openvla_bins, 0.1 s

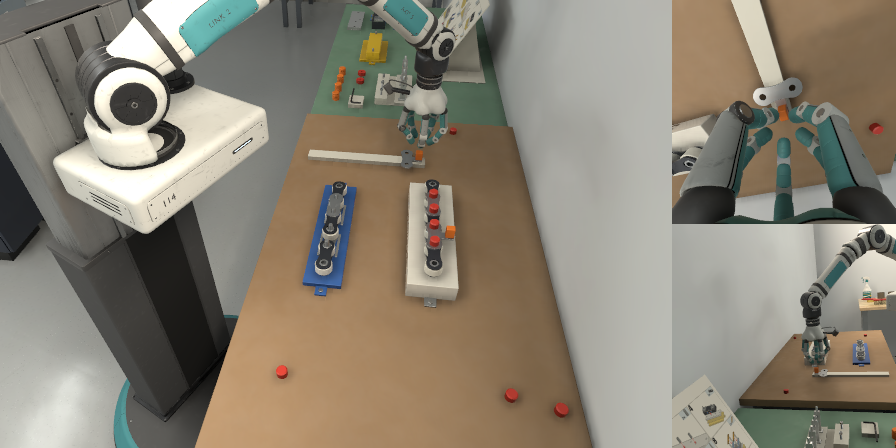R 218 -222 1231, 0 72 69, 98 -14 15, 31, tips 0 -23 147, 22 -7 147, 14 19 146, -14 19 147, -22 -7 147. Base. Camera 1620, 0 -72 -69

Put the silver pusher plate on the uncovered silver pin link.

128 130 130 128 128 128 49 128 128 128 128 128 128 128 128 128 128 128 128 128 128 128 128 128 128
